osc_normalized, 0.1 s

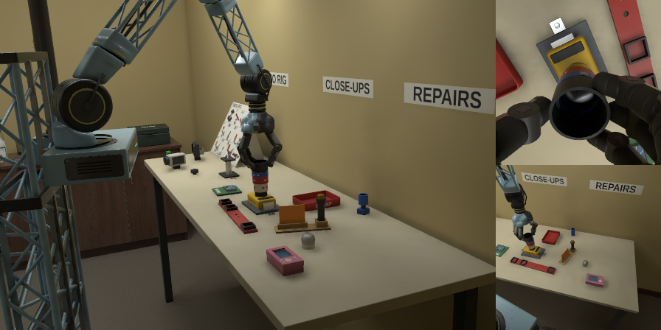R 575 310 168, -1 0 -100, -96 28 1, 51, tips 0 -37 175, 30 22 177, 0 38 177, -30 19 177. Base. Camera 308 -1366 564, 13 96 -23, 99 -15 -6

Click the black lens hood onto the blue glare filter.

[-0.002, 0.002, -0.013, 0.000, 0.000, 0.000, 0.52, 0.000, 0.000, 0.000, 0.000, 0.000, 0.000, 0.000, 0.000, 0.000, 0.000, 0.000, 0.000, 0.000, 0.000, 0.000]
